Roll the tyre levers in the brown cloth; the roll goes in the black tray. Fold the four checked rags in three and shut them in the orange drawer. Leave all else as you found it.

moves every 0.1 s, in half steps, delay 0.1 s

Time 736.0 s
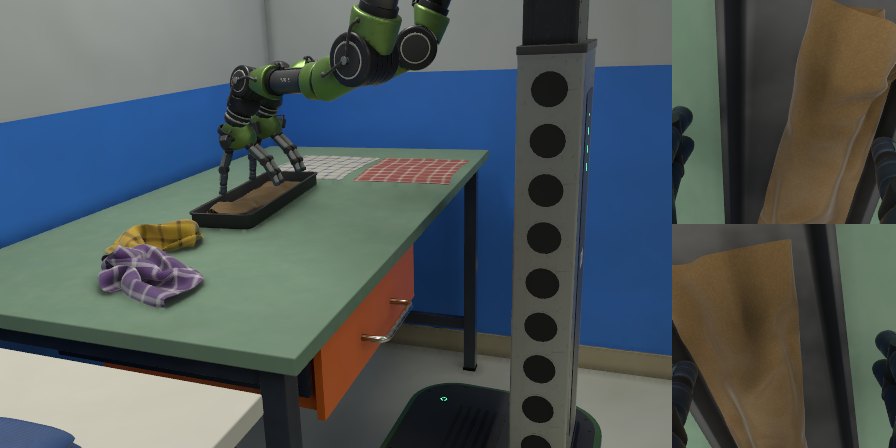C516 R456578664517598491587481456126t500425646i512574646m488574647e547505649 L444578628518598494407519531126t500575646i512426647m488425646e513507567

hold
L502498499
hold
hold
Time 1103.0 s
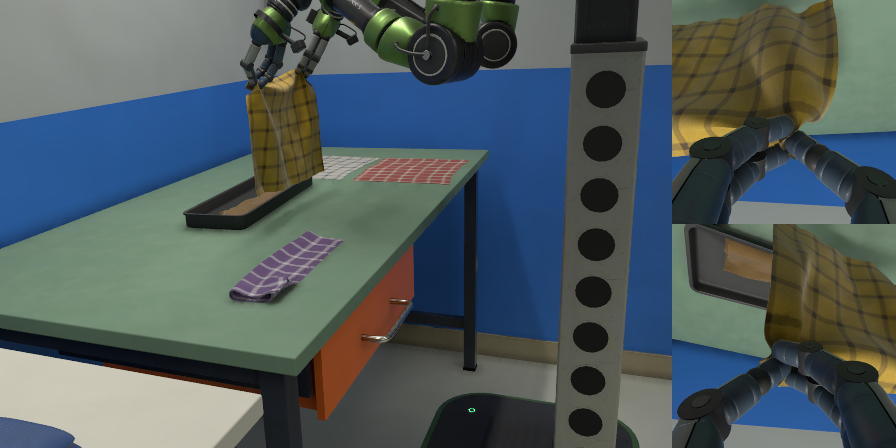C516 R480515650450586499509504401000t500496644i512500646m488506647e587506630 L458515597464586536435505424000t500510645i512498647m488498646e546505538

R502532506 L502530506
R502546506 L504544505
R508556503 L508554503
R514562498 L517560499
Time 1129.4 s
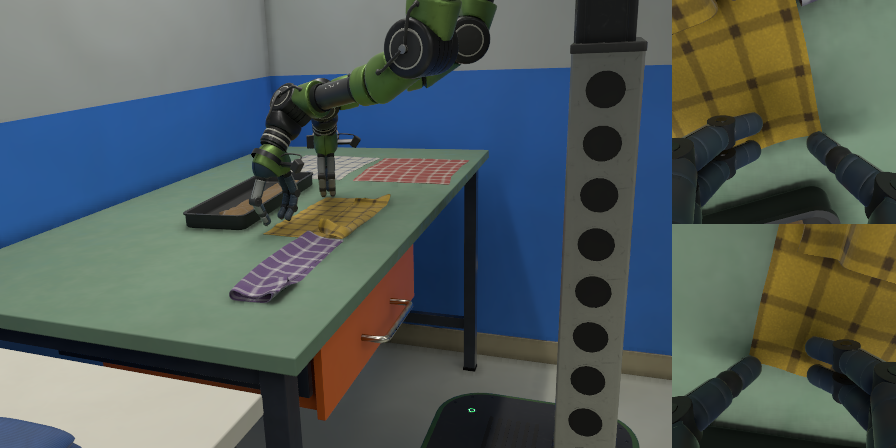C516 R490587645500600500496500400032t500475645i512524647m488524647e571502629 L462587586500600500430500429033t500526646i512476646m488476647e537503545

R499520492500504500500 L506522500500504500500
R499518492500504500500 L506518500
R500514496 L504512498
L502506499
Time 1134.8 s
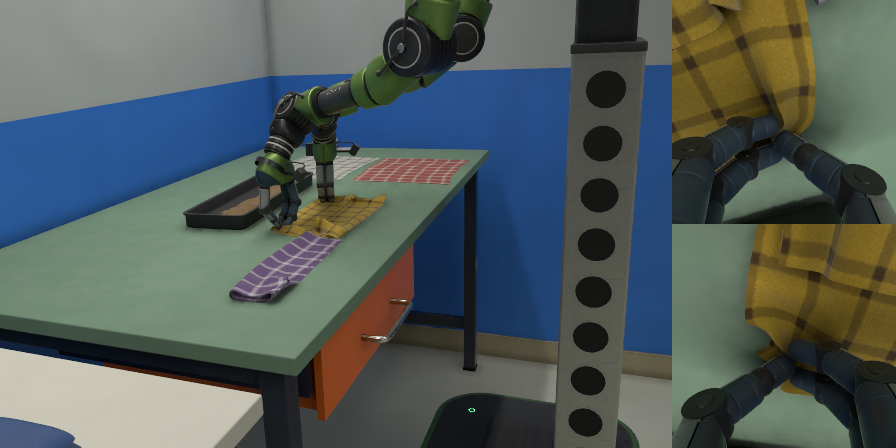C516 R489591642500600500493500400000t500499643i512511645m488510646e568501628 L464591587500600500429500430000t500501644i512489646m488493646e536502546

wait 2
R506502500498500501500 L506500498500500500500
R507496497497498503500 L507496497504500500500
R509486496496496510500 L512484497510498502500
R512474493495494515500 L516472498516496506500
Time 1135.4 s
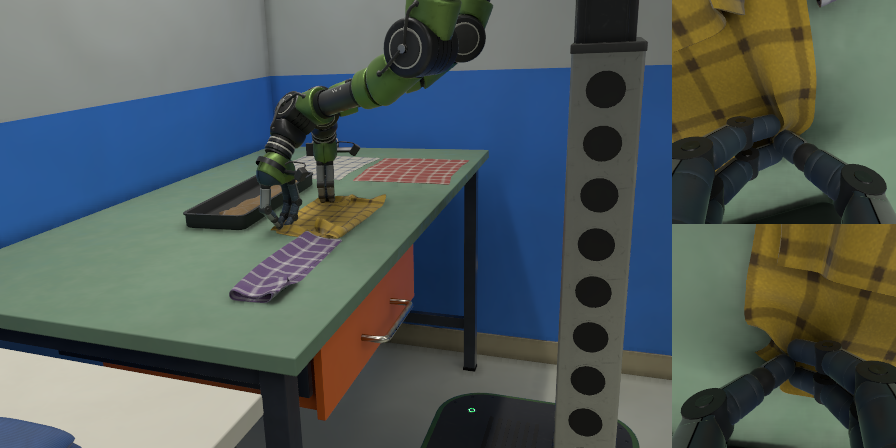C516 R490591642499600499494499400000t500499643i512511645m488510646e570502628 L464591587500600502429501430000t500501644i512489646m488493646e538503545

R521460489496494526500 L524460494521496513500
R531454485494494533500 L530454490526498520500
R540454481496496538500 L539454484529498527500
R546456481500498541500 L546458481530498531500
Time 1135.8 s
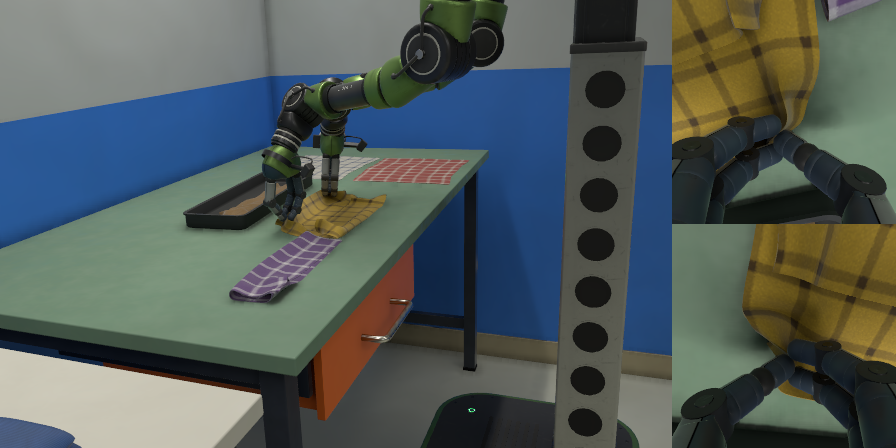C516 R492586641487599497497496400000t500499643i512511645m488509646e581505629 L467586587494599511430504429000t500501644i512489646m488493646e545505538

R552464479505502543500 L554466478527498534500
R558472478508502544500 L557472476525498535500
R561482475511502543500 L561482475522498536500
R563490474513502542500 L563490474521498539500
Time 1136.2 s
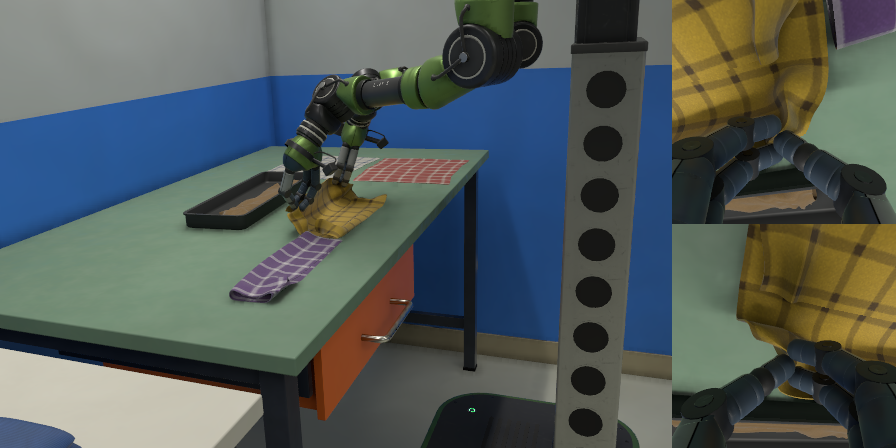C516 R499580637465593498498497400000t500499643i512511645m488509646e602507630 L474579584476594526430502428000t500501644i512489646m488493646e561506524

R563502474515504541500 L563502474519498540500
R564512476515504541500 L563512474519498540500
R560524477513502538500 L559522475518498538500
R554530478512502534500 L554530478516498534500
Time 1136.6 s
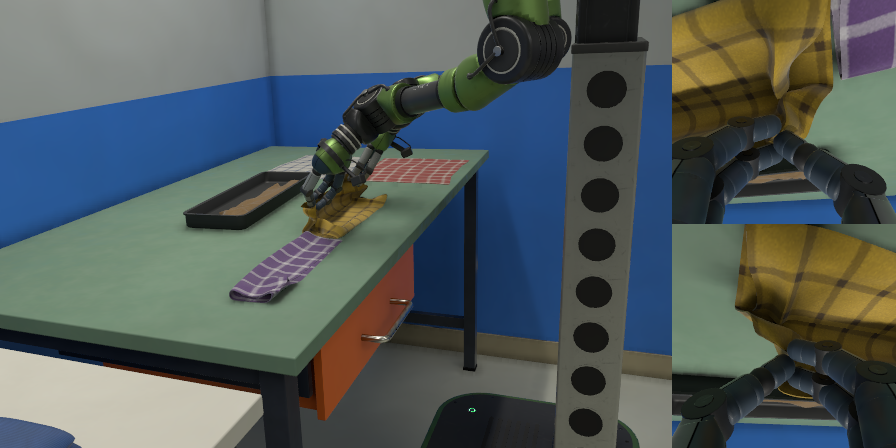C516 R509579633444583506496505400000t500499643i512511645m488509646e617505635 L484579580456583535432494427000t500501644i512489646m488493646e571504510

R542534482510502528500 L542534482513498527500
R531532487507502521500 L531534487510498520500
R520526492504500514500 L520526492507500512500
R513518495501500508500 L515520494503500507500
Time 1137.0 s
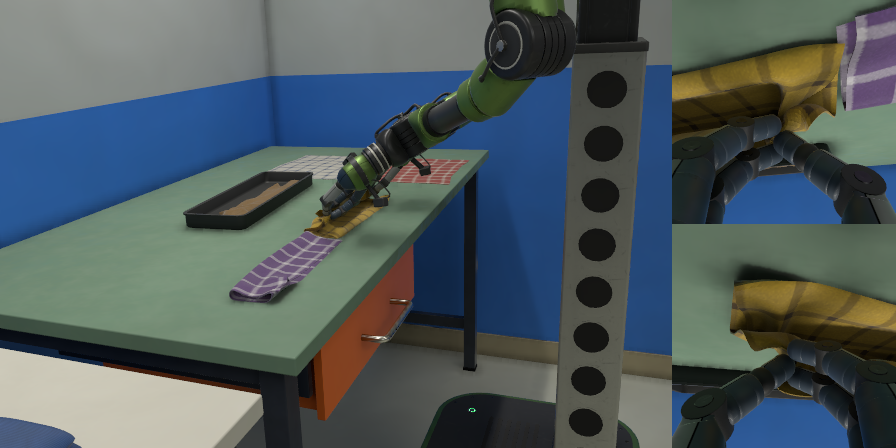C516 R516584630431571512493510401000t500499643i512511645m488509646e620504641 L491583577442571540434489426000t500501644i512489646m488493646e570502503

R507510497 L507510497502500504500
hold
hold
hold
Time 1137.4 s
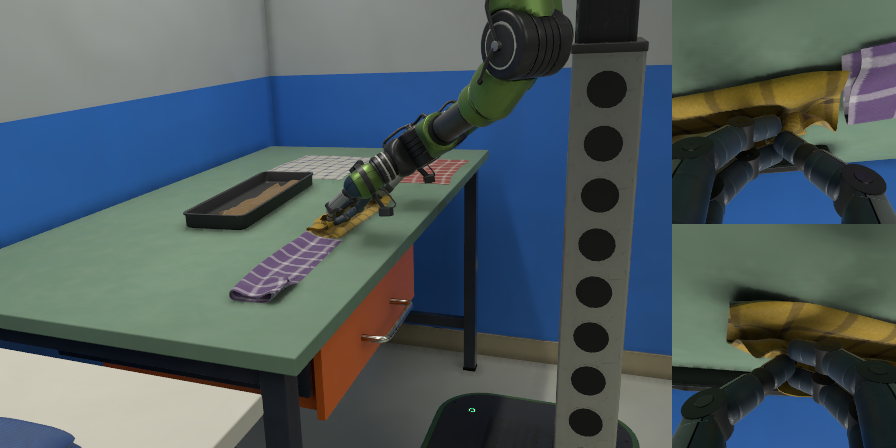C516 R518586630428569512493511401000t500499643i512511645m488509646e619504641 L493586577440569541435488425000t500501644i512489646m488493646e569502502

R503502501t500510495i500491497 L501502497t500489494
R504502500t500503497i500495498m500495497 L503502497499500498500t500496497i500505498m500506497
R507504501498500496500t500491501i500502500m500503500 L506504493498500496500t500509500i500497499m500496499
R512504502498500494500t500482502i500507501m500509501 L509504490498500494500t500517502i500492501m500489500
R518504501497500493500t500482502i500509501m500510501 L512504488498500494500t500518502i500491501m500487500
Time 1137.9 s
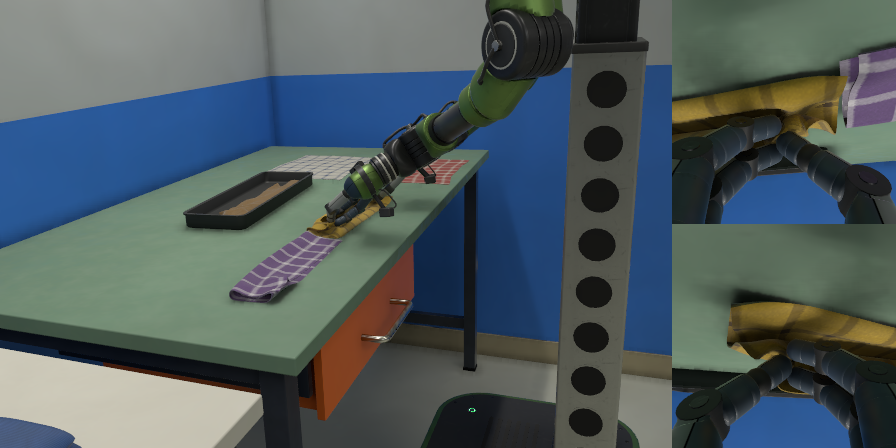C516 R518587630429569512493510401000t500494643i512511645m488510646e620504642 L493586576441570541434488425000t500506643i512489645m488492646e569502502

R523502499497498493500i500506501 L516502487497500493500m500491501
R524498496499498492500 L520498485497502493500t500505501i500497501
R526498496498498490500t500499500m500501500 L522496484496502491500t500501500
R522494495496500491500 L521494487496502491500
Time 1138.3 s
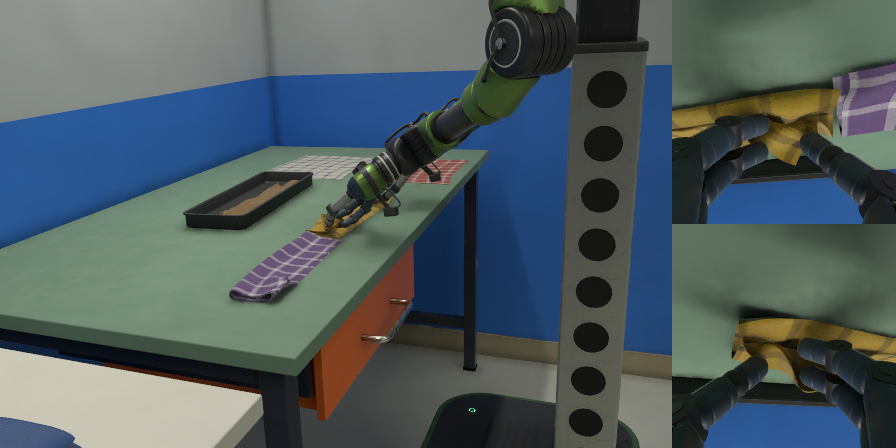C516 R522587630432573511494509401022t500479645i512518646m488519647e622503643 L496587574444573540434489426022t500521646i512481647m488481646e570501500

R520492496496500491500 L517494489496500491500
R516492496497500493500 L514492492496500491500
R514494496497498493500 L510492494497500493500
R510496498 L508494494
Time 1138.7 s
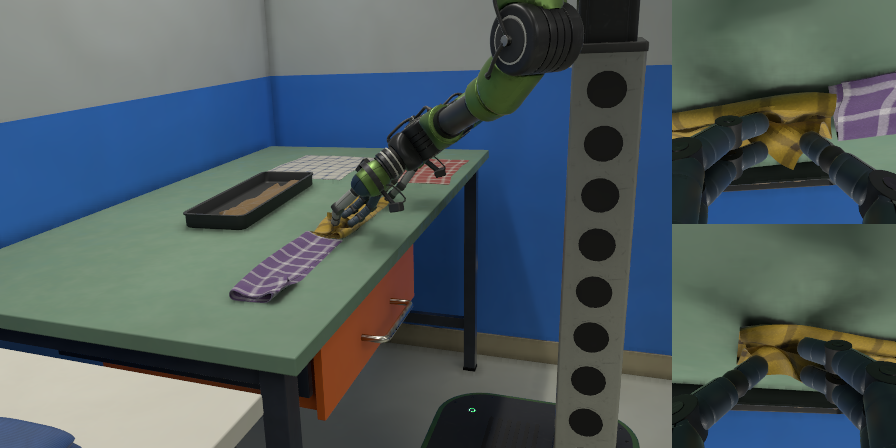C516 R525586629436576509495508400022t500480645i512518646m488519647e624502644 L499586572448576538433491426022t500520645i512480647m488481646e571500497

R506496500498500496500 L505496496498500496500
hold
R502498499499500498500
hold
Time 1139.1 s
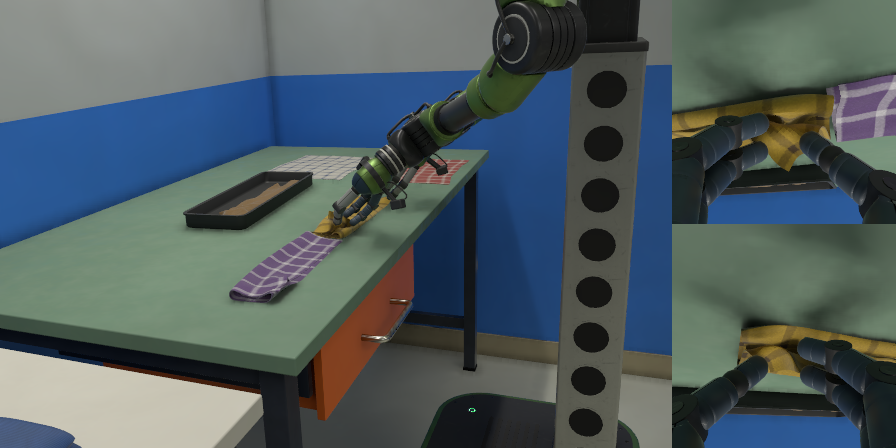C516 R526586629437577508495507400022t500480645i512518646m488519647e625502645 L499585571450578538433492426022t500520645i512480647m488481646e572500496

hold
hold
R500494500499500498500 L503494501497500499500
R500488500500500494500 L503488501496502495500
R500474500496500486500 L501474502493502488500
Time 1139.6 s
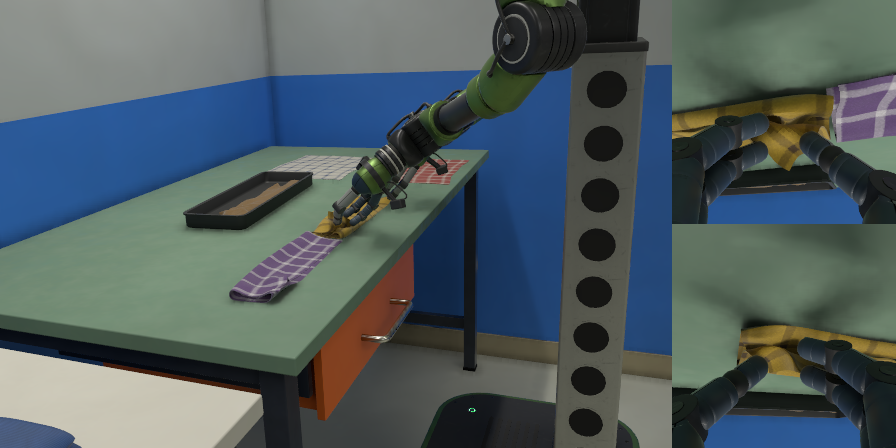C516 R526585629438578508495507400022t500480645i512518646m488519647e625502645 L499585571450578538433492426022t500520645i512480647m488481646e572500496

R500464500496500480500 L500462500489502483500
R500456500494500474500 L500454500486500478500
R500454500494498474500 L500454500486500478500
R500460500495498478500 L501462502488500481500
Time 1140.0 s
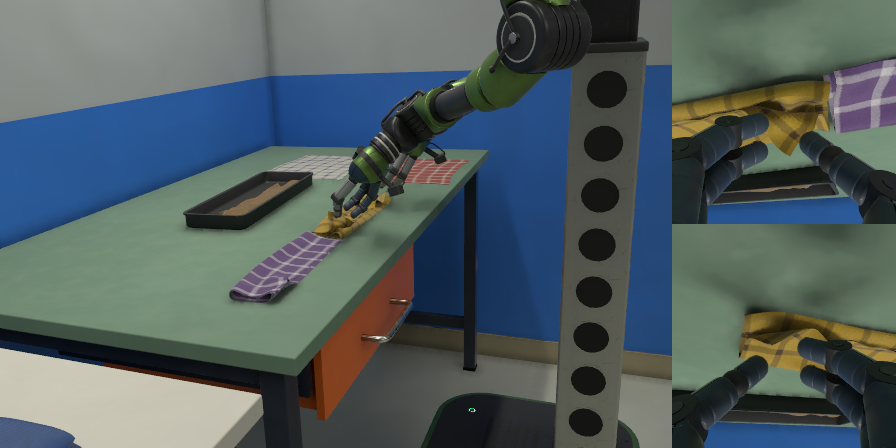C516 R526581629446584506496505400022t500480645i512518646m488519647e626501644 L500580571457584534431494427022t500520645i512480647m488481646e574500496

R502472499498500484500 L500472500492500486500
R500484500499500492500
L500492500498500496500
hold
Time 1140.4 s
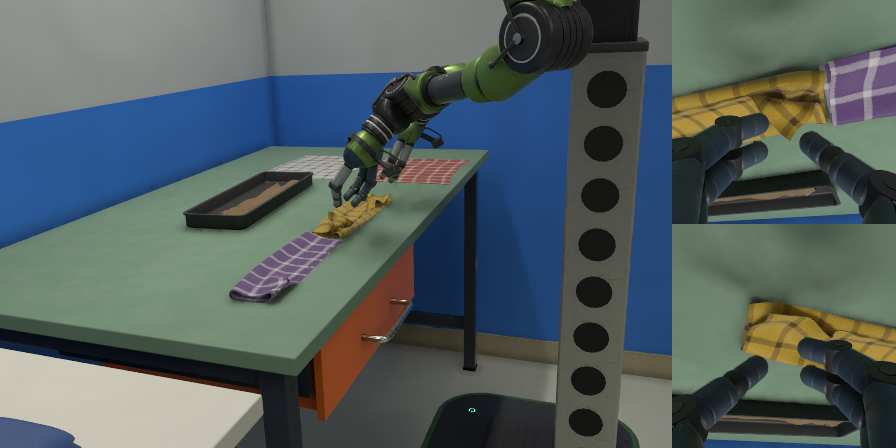C516 R526576629455589504497503400022t500480645i512518646m488519647e627502642 L500575571465589529431496428022t500520645i512480647m488481646e575500498

hold
hold
L498500501497500499500t500495500i500506499m500505500
L493498505496500495500
L487498510492500490500i500506500m500505500
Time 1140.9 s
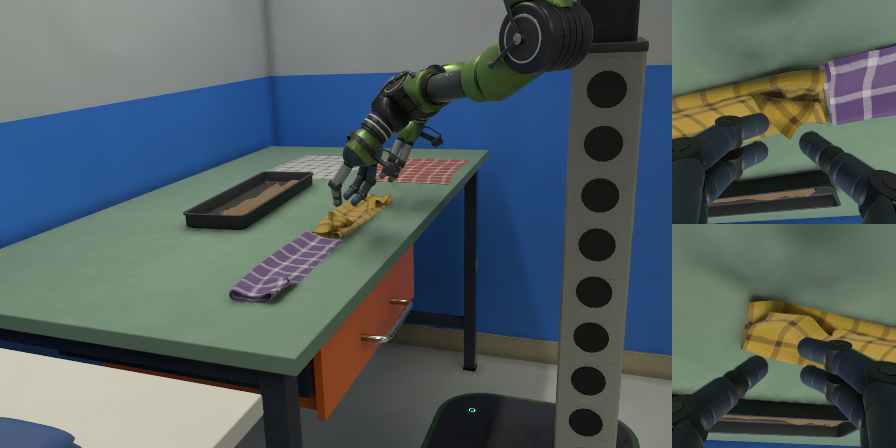C516 R526575629455589504497503400022t500480645i512518646m488519647e627502642 L500575571465589529431496428020t500519645i512482647m488482647e575500498

R502500499 L480496515487500484500t500495500i500505500m500505500
L472494520482500477500i500505500m500505500
L465494525478500472500t500499500i500501500m500501500
L457500533474500470500t500496499i500504499m500504499
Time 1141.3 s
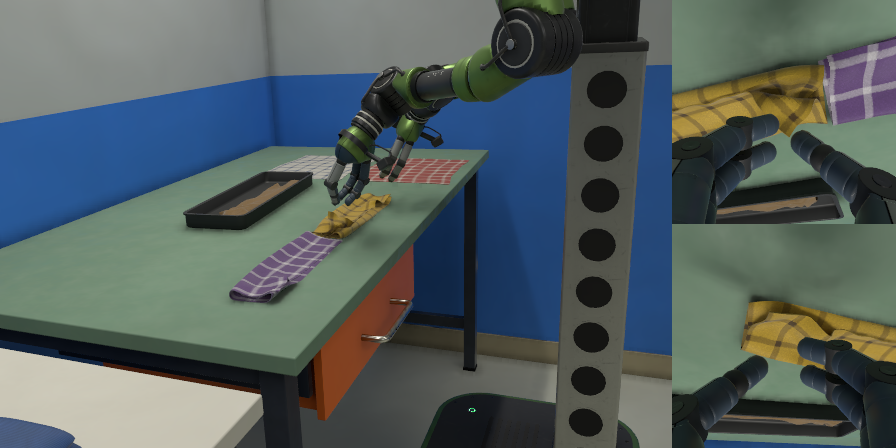C516 R526575629455589504497503400022t500480645i512518646m488519647e627502642 L496575574474594521431497428006t500513645i512489647m488489647e571503508

L452506535472500468500t500498500i500501500m500501500
L453518537472500470500t500496499i500503499m500503499
L455526534475500471500t500492497i500506498m500506498
L470540521482500477500t500500501i500500501m500500501
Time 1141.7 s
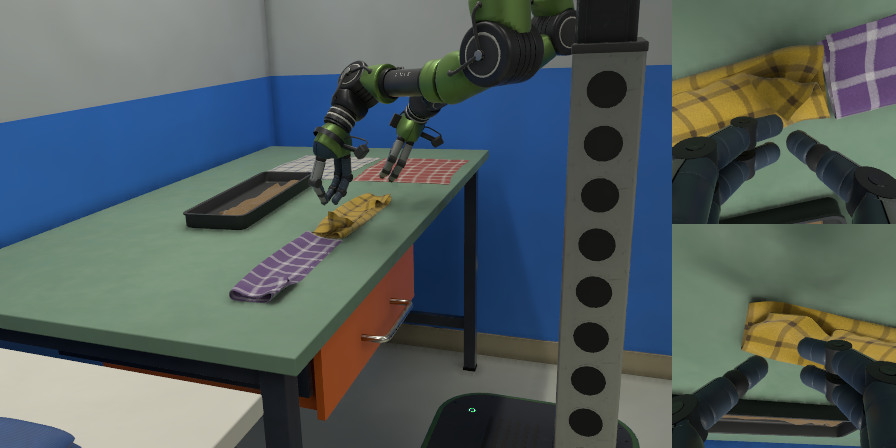C516 R526575629455589504497503400022t500480645i512518646m488519647e627502642 L490576578489599509430498428002t500510645i512491646m488491646e563506520

L488548507487500484500i500498501m500498501
L511544485t500504502
L528532469
L541520457t500501500
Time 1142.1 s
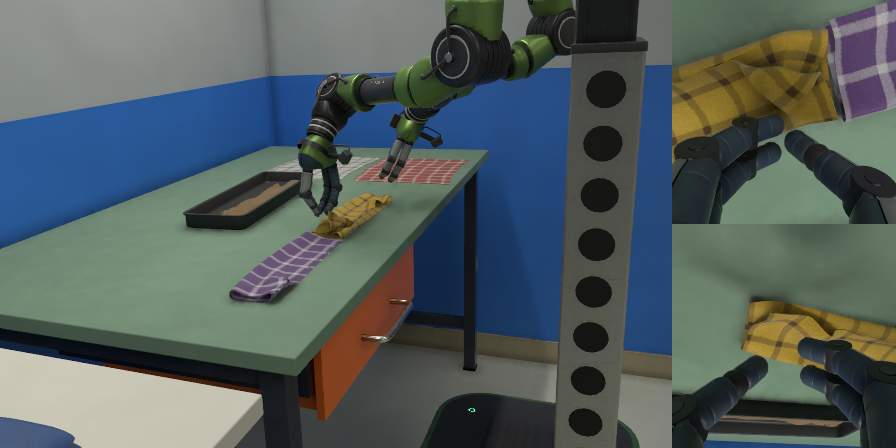C516 R526575629455589504497503400022t500480645i512518646m488519647e627502642 L487584580500600499430500429002t500510646i512491647m488491647e556507529

L545514453
L547512450503500501500
L547514450502500504500
L547512450502500506500
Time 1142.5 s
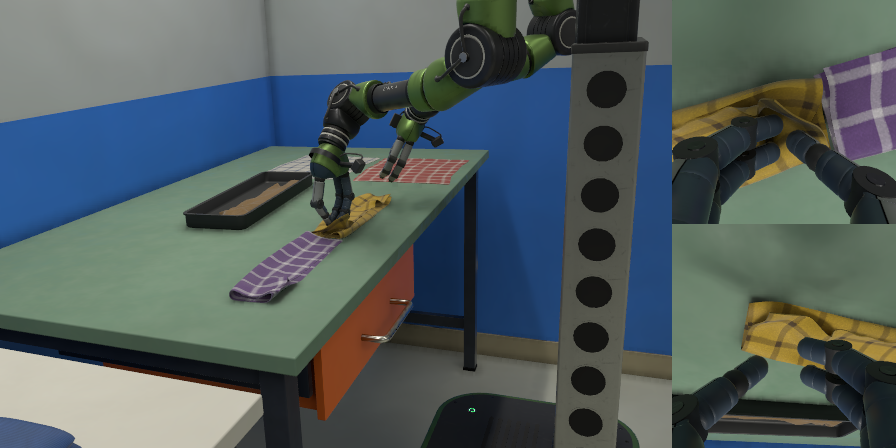C516 R526575629455589504497503400022t500480645i512518646m488519647e627502642 L494586573500600500430500429003t500510646i512491647m488490647e560506524

L545506453503500507500
L543490456504500509500
L537474463505500511500
L527456476505500511500
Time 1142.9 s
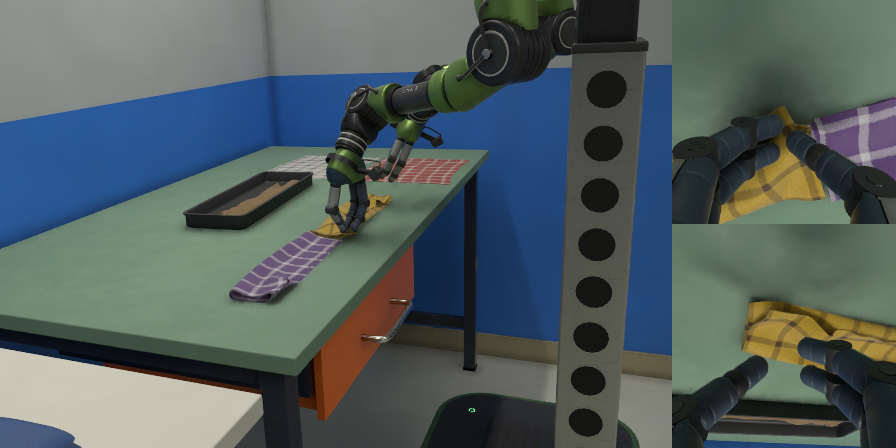C516 R526575629455589504497503400022t500480645i512518646m488519647e627502642 L501587566496600501430498429003t500510646i512491647m488490647e568505515

L516448487505500511500
L508446494504500509500
L506454498503500507500
L504466498
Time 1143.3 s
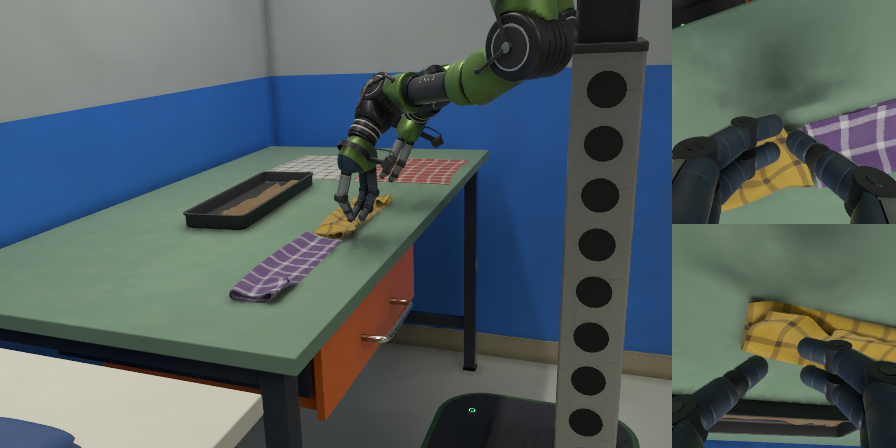C516 R526575629455589504497503400022t500480645i512518646m488519647e627502642 L504580563490599504430496429003t500510646i512491647m488490647e573503507

L504476498502500504500
hold
hold
hold
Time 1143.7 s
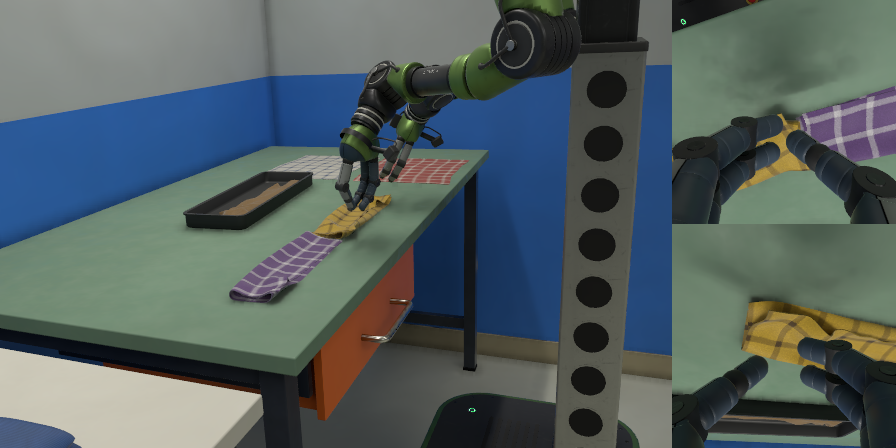C516 R526575629455589504497503400022t500480645i512518646m488519647e627502642 L504575562487599505430495428003t500510646i512491647m488490647e574502505

hold
B496500500
B486501500
B471503500
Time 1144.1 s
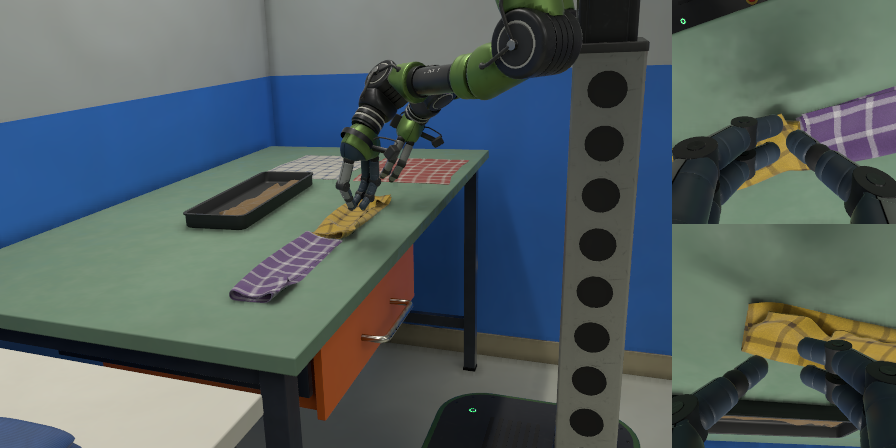C516 R527576628455589504497503400022t500480645i512518646m488519647e627502642 L505575562488599505430495428003t500510646i512491647m488490647e574502504

B456505500
B446505500
B442505500
R504498498500500500500 B442505500
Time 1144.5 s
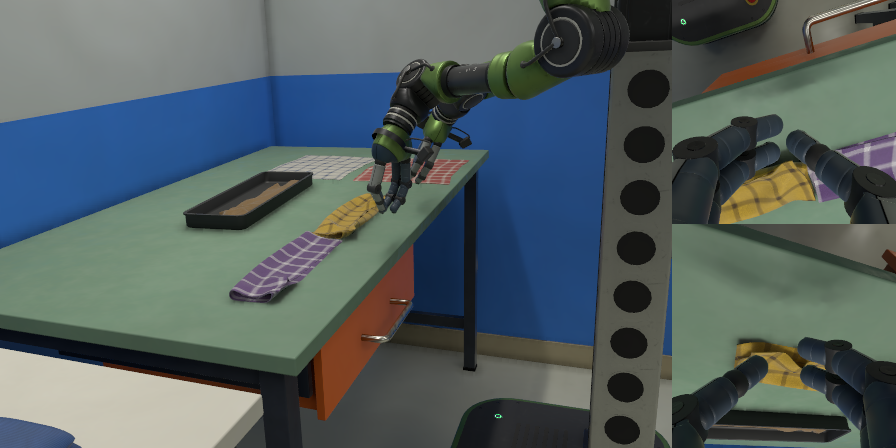C516 R544575619455589504497503400022t500480645i512518646m488519647e642501634 L523575553487599505430494428003t500510646i512491647m488490647e589502496

R494502502 B448505500
B458504500
B472503500
B487502500
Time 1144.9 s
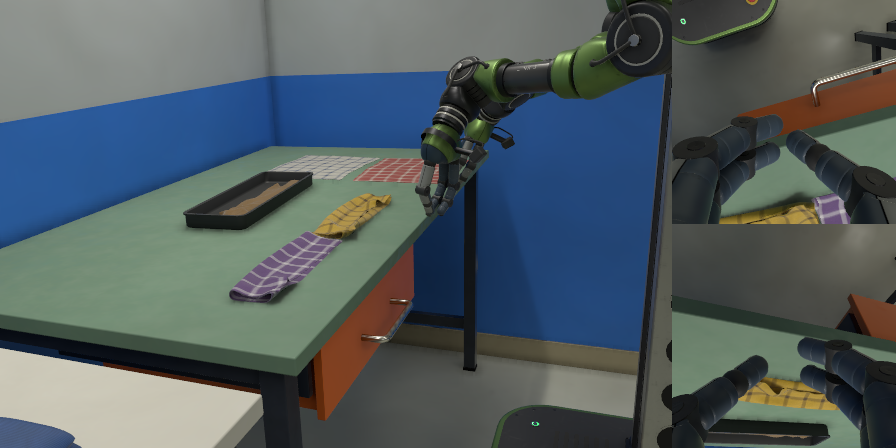C516 R563575609454589504497503400022t500480645i512518646m488519647e661502624 L542574543487599505430494428003t500510646i512491647m488490647e609502486

hold
hold
hold
hold
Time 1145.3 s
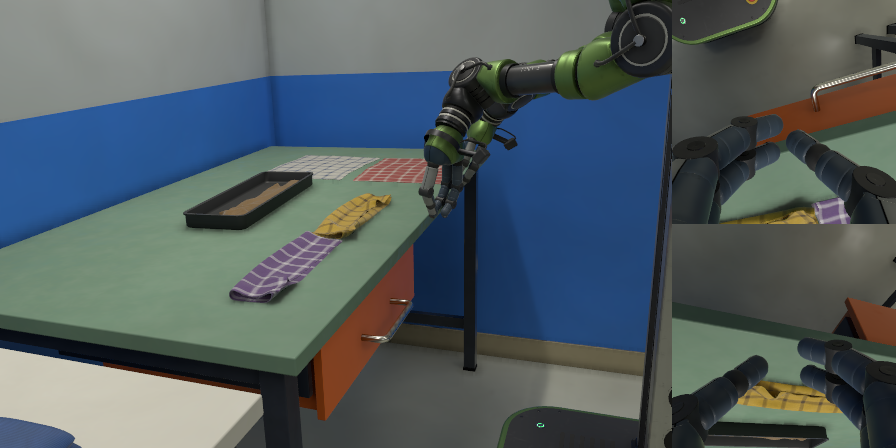C516 R563576609455589504497503400022t500480645i512518646m488519647e664502622 L541575543488599505430495428003t500510646i512491647m488490647e611502485

hold
hold
hold
L498500501
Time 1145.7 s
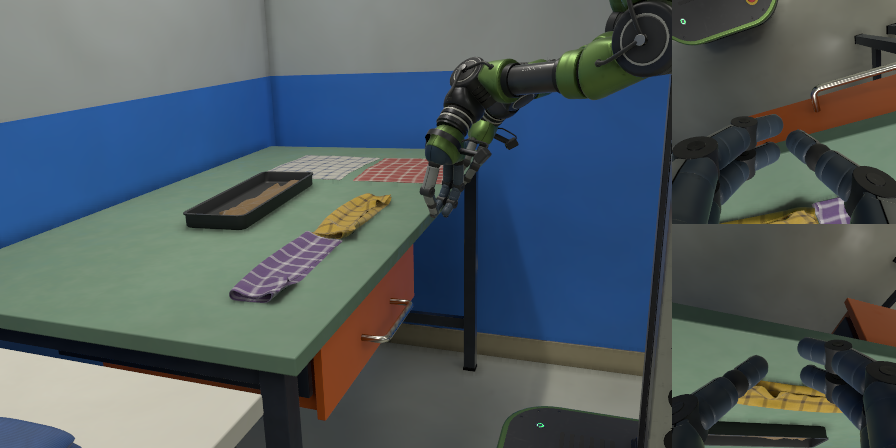C516 R564575609455589504497503400022t500480645i512518646m488519647e664502622 L542575542487599505430494428003t500510646i512491647m488490647e611502485

hold
hold
hold
hold
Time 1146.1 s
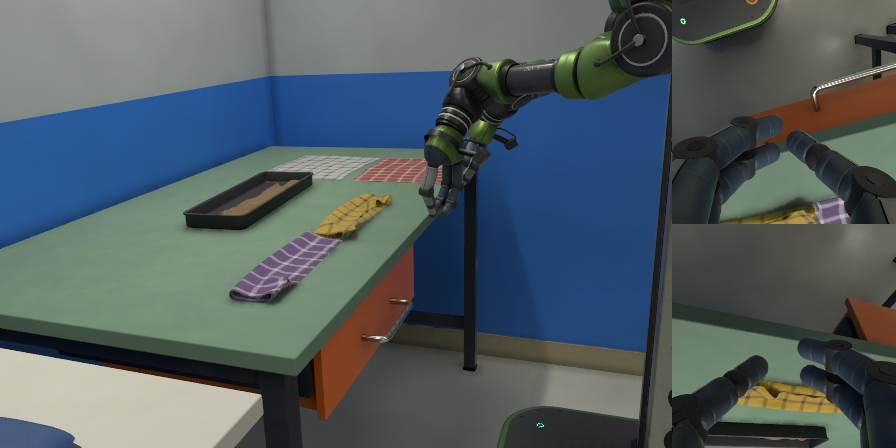C516 R564575609455589504497503400022t500480645i512518646m488519647e664502622 L542575543487599505430495428003t500510646i512491647m488490647e611502485

hold
B499505500
B496515500
B493527500
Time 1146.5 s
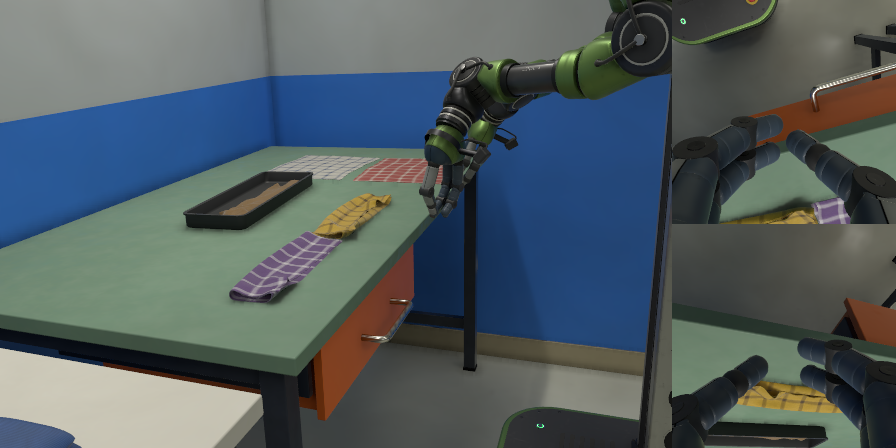C516 R564576607455589503497502400022t500480645i512518646m488519647e664502619 L542575541487599504430494428003t500510646i512491647m488490647e611502482

B490538500
B488547500
B486555500
B485560500
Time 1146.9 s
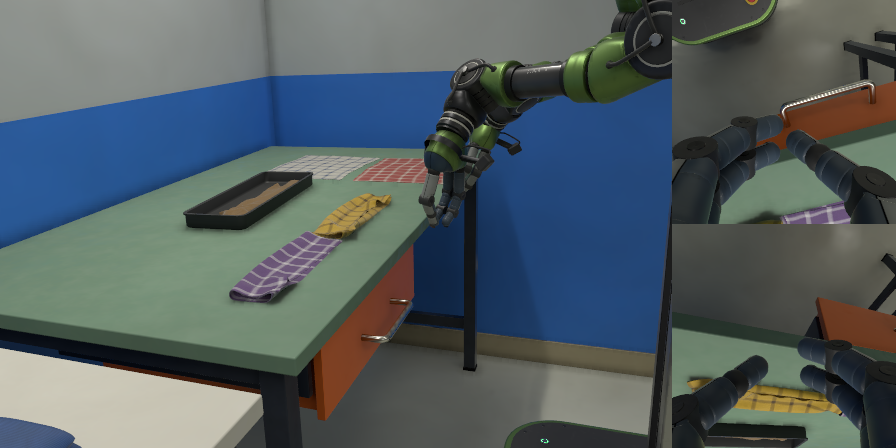C516 R561575590455589504497503400022t500480645i512518646m488519647e662502606 L539575524487599505430494428003t500510646i512491647m488490647e609502469

B484563500
B484564500
B484563500
B485559500
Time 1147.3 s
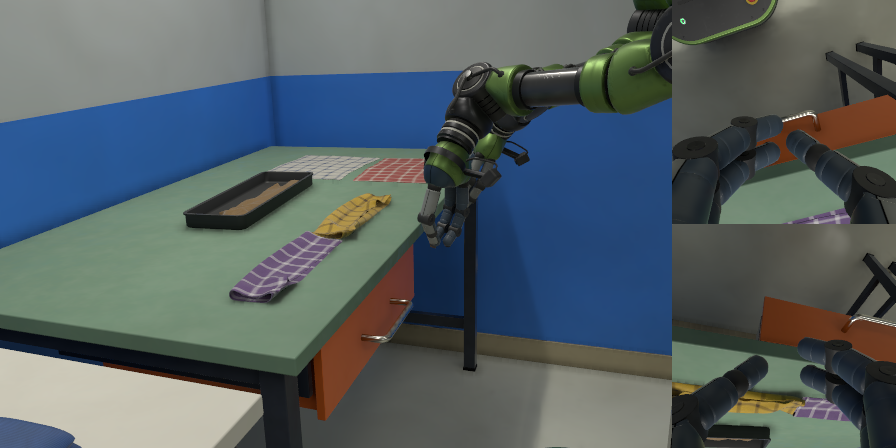C516 R557575563455589504497503400022t500480645i512518646m488519647e658502579 L535575497487599505430494428003t500510646i512491647m488490647e605502442

B486554500
B488547500
B491537500
B494526500
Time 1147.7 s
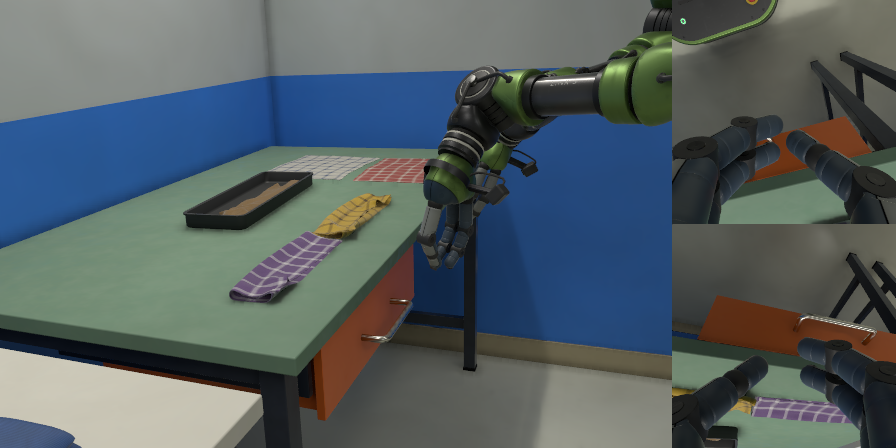C516 R554575539455589504497503400022t500480645i512518646m488519647e655502555 L532575473487599505430495428003t500510646i512491647m488490647e602502418

B496515500
hold
hold
hold
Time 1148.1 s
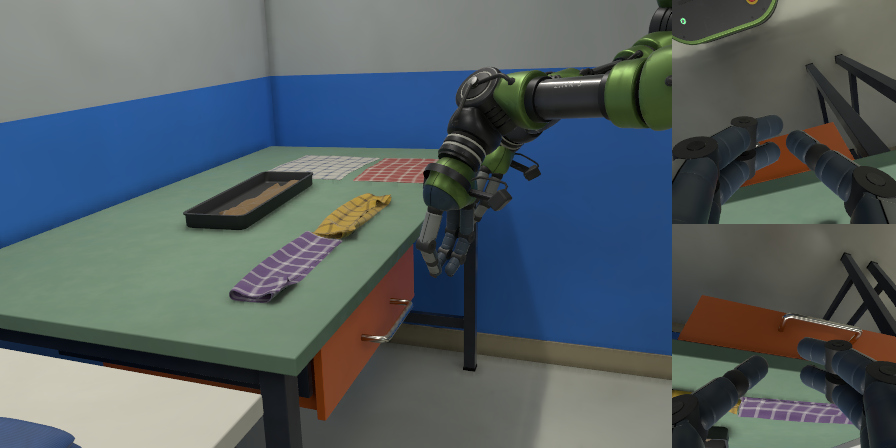C516 R553575534455589504497503400022t500480645i512518646m488519647e654502548 L531575468487599505430495428003t500510646i512491647m488490647e601502411

hold
hold
hold
L500500500500498500500t500508500i500493500m500493500
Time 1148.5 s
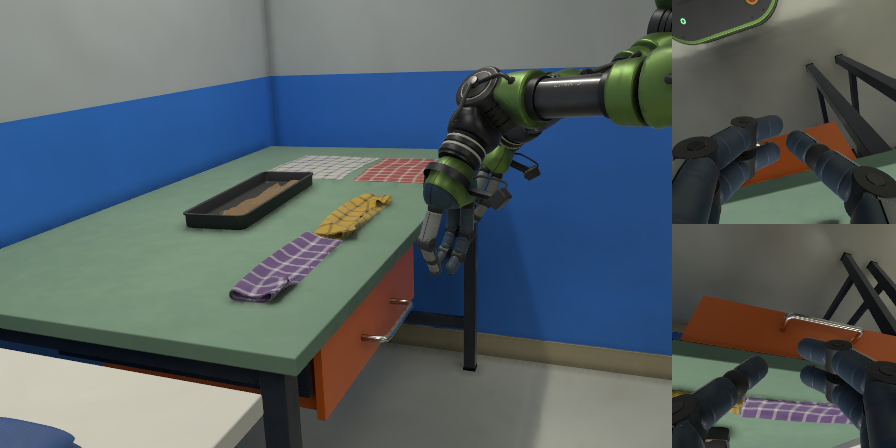C516 R553575535455589504497503400022t500480645i512518646m488519647e654502548 L531575469487599505430495428003t500510646i512491647m488490647e601502411

L502502504501494502500t500516500i500484500m500484500
L502504510503488503500t500517500i500483500m500483500
L504506514506480504500
L503508518509474505500
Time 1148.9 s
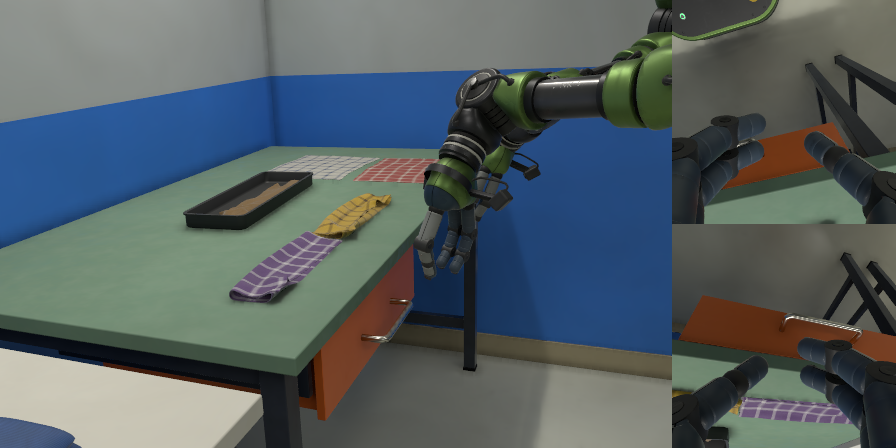C516 R553575535455589504497503400022t500480645i512518646m488519647e654502548 L531575469486599505433495426033t500526646i512476647m488476647e600502411

L502512521509466507500
L503514523510462509500
L504516524512460508500
L504514526515460509500
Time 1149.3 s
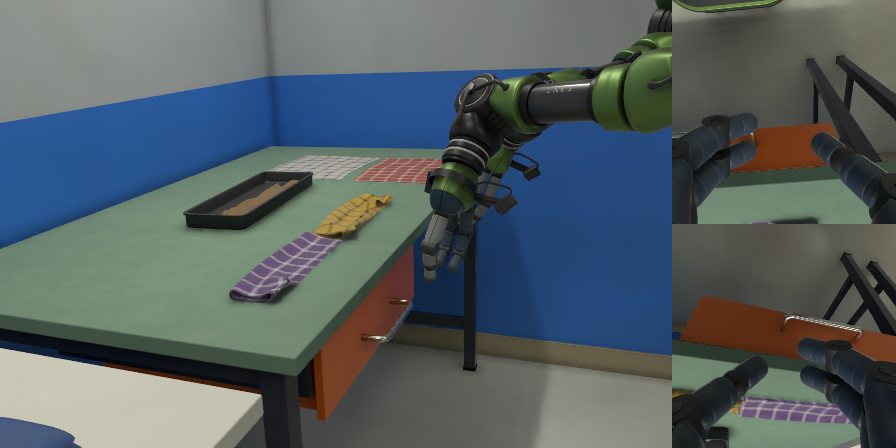C516 R553575535455589504497503400022t500480645i512518646m488519647e654502548 L532577473481598507449496414039t500529646i512472647m488472647e597503413

L503514527515460509500
L504514526514460507500
L504514526516460506500
L504514526516460506500
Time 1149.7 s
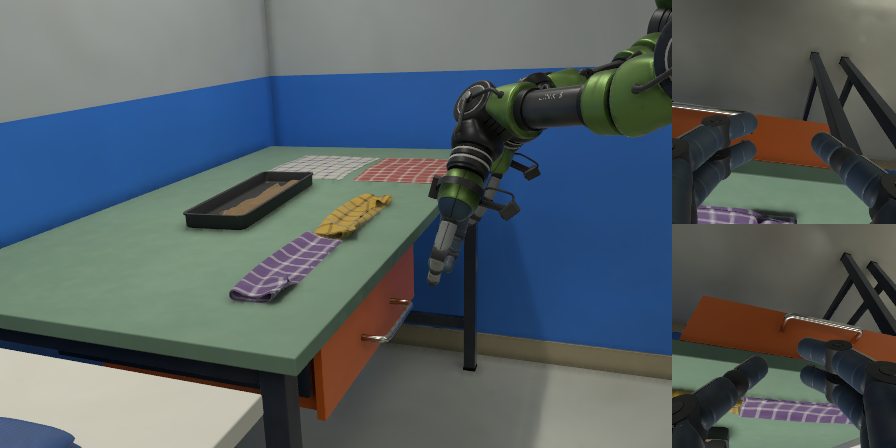C516 R553575535455589504497503400022t500480645i512518646m488519647e654502548 L532580477474596510469502405040t500529646i512472647m488472647e594504416

L504516526518460506500
L504516526518460506500
L504516526519462505500
L504514526519462505500
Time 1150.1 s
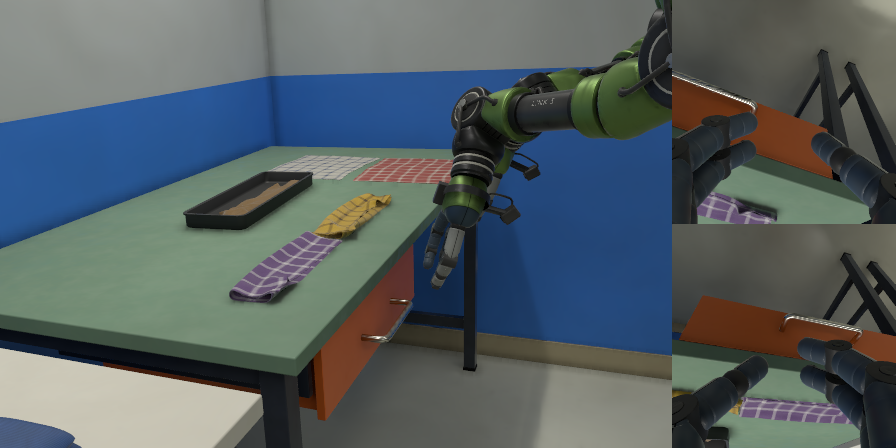C516 R553575535455589504497503400022t500480645i512518646m488519647e654502548 L532582482468594513492511401040t500529646i512472647m488472647e592505419

L504514526519462505500
L504514526519462505500
L504516524521462504500
L504516524521462504500
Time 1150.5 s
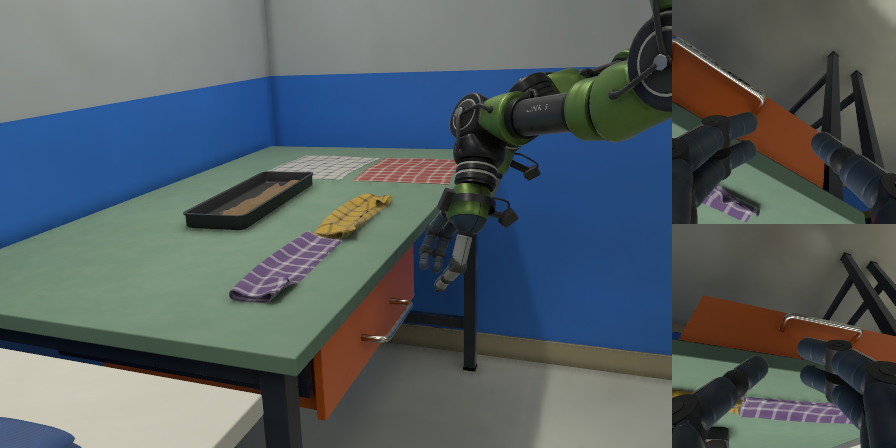C516 R553575535455589504497503400022t500480645i512518646m488519647e654502548 L533585487461591516515523404040t500529646i512472647m488472647e590506422

L503518527523462503500
L502522530524464505500
L499528533524464505500
L497534536523464503500
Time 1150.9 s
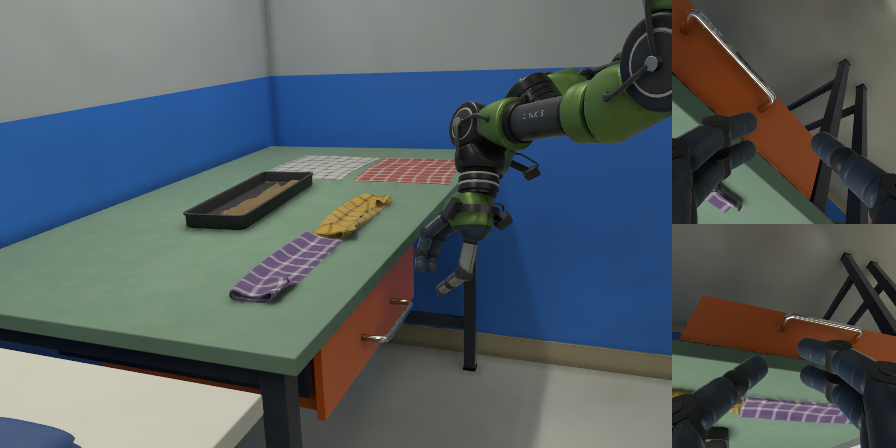C516 R553575535455589504497503400022t500480645i512518646m488519647e654502548 L533589492455587518534535413040t500529646i512472647m488472647e589506424

L494536537525464503500
L495538539525464503500
L494540537528466504500
L494540537528466504500
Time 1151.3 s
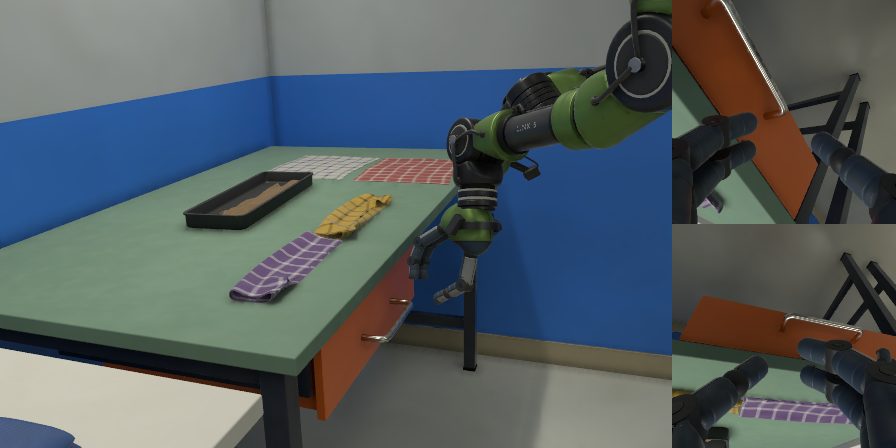C516 R553575535455589504497503400022t500480645i512518646m488519647e654502548 L532594497450584520548546425040t500529646i512472647m488472647e587506428

L494540537528466504500
L494538537527466502500
L495538539529468501500
L494538537529468501500
